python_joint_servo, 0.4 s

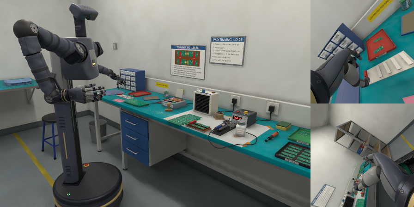R joints 30 118 -110 123 82 83 89, 278 -479 360, 79 59 15, 60 -80 -2, 96, tips 15 -12 123, 21 106 124, 4 106 125, -13 107 122, -28 104 102. L joints -67 42 48 91 30 -22 44, 165 753 102, 7 24 -97, -63 -74 -23, 45, tips 15 -6 120, 15 -88 122, 7 -44 74, -10 -40 66, -22 -39 60. Torso joints 756. Base. Camera 594 -1531 579, -3 96 -28, 100 3 -1
right.servo_j([0.529, 2.056, -1.928, 2.151, 1.431, 1.449, 1.554])
right.gripper.move(0.096)
right.move_thumb(0.015, -0.012, 0.123)
right.move_index(0.021, 0.106, 0.124)
right.move_middle(0.004, 0.106, 0.125)
right.move_ring(-0.013, 0.107, 0.122)
right.move_little(-0.028, 0.104, 0.102)
left.servo_j([-1.163, 0.734, 0.843, 1.585, 0.520, -0.388, 0.763])
left.gripper.move(0.045)
left.move_thumb(0.015, -0.006, 0.120)
left.move_index(0.015, -0.088, 0.122)
left.move_middle(0.007, -0.044, 0.074)
left.move_ring(-0.010, -0.040, 0.066)
left.move_little(-0.022, -0.039, 0.060)
torso.move(0.756)
base.move(0.000, 0.000, 0.000)

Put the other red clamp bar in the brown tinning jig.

right.servo_j([0.529, 2.054, -1.929, 2.149, 1.432, 1.450, 1.554])
left.servo_j([-1.147, 0.858, 0.768, 1.264, 1.387, -0.299, -0.011])
left.move_thumb(0.014, -0.006, 0.121)
left.move_little(-0.021, -0.039, 0.060)
